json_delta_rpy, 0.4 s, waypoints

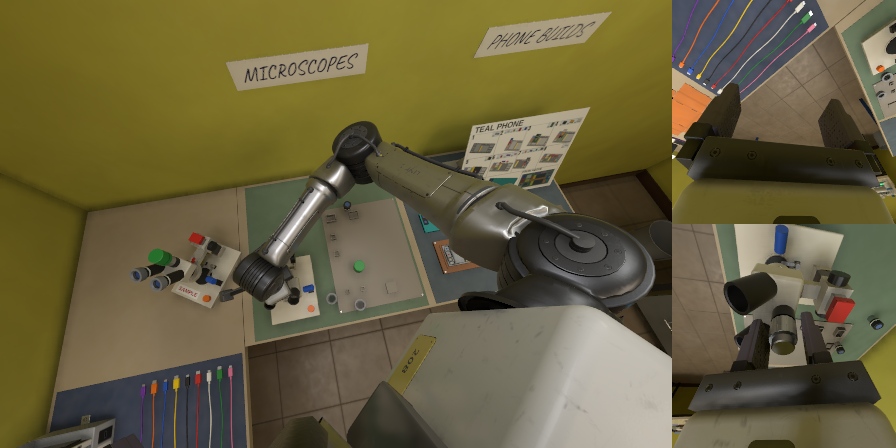R 365 -11 994, 3 -3 -100, 94 -34 4, 39. L 325 375 1142, 0 0 -100, 0 -100 0, 94. Base. Head -50 69. Camera 196 -43 1645, 23 -28 -93, -77 -64 0

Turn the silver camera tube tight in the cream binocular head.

{"right": {"position": {"x": -1.1, "y": 0.2, "z": 0.7}, "rotation": {"roll": -0.9, "pitch": 2.2, "yaw": 51.4}}, "left": {"position": {"x": -0.1, "y": 0.0, "z": 0.2}}, "head": {"pan": 0.1, "tilt": 0.0}}
